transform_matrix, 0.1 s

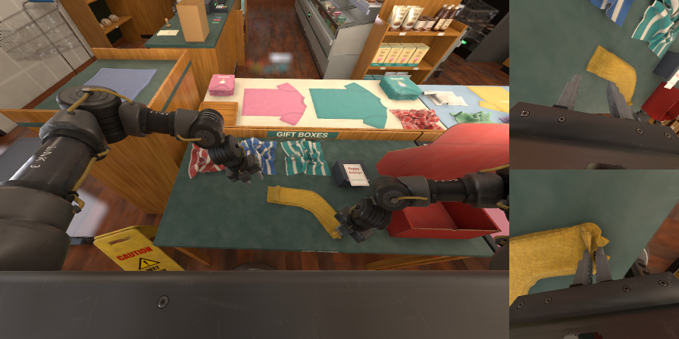R 316 -339 816, 4 2 -100, -85 -52 -5, 7. L 470 0 951, 9 -41 -91, 19 -89 42, 43. Base. Head 0 54. Camera 123 0 1503, 58 0 -81, 0 -100 0
right matrix: 0.523 -0.851 0.042 0.316 -0.852 -0.522 0.020 -0.339 0.004 -0.046 -0.999 0.816; gripper: 0.007
left matrix: 0.978 0.190 0.090 0.470 0.211 -0.886 -0.414 0.000 0.001 0.423 -0.906 0.951; gripper: 0.043
base: 0.000 0.000 0.000
head: -0.001 0.950

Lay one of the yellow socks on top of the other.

right matrix: 0.523 -0.852 0.028 0.316 -0.852 -0.523 0.016 -0.338 0.001 -0.032 -0.999 0.816
left matrix: 0.978 0.190 0.090 0.470 0.211 -0.886 -0.413 0.000 0.001 0.423 -0.906 0.950
head: -0.002 0.949
